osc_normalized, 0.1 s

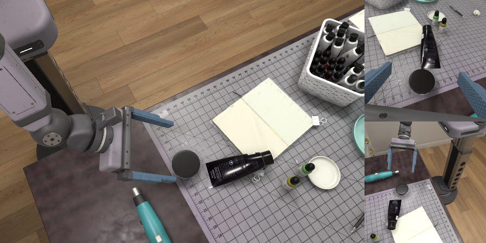R 521 279 167, 35 70 -63, 89 -45 -1, 128. Camera 704 182 827, -32 23 -92, 49 87 4

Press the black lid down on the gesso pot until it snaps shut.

done
